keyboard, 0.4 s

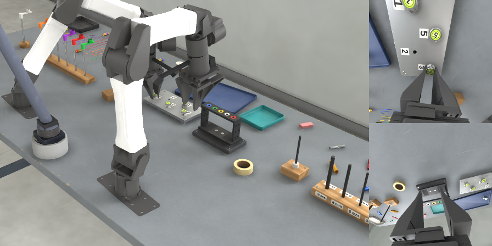R 35 724 1329, 12 99 11, -64 0 77, 42. L -77 854 1625, 0 100 0, -80 0 -60, 19. Camera 885, 1 51 86, 100 -3 0

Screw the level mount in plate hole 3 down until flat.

L> a1 e27 x4
